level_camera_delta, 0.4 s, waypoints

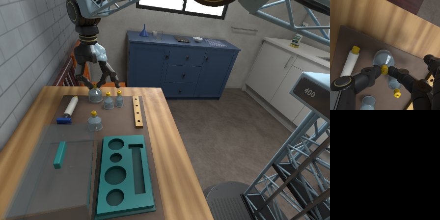R -251 388 663, 2 100 2, 85 -3 53, 9, tips 0 -19 174, 30 89 178, 0 14 177, -30 90 178. Camera 486, 8 59 81, 99 -14 0

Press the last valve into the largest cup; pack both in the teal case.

R501479498500500500491t500515494i500504499m500474487r500502499
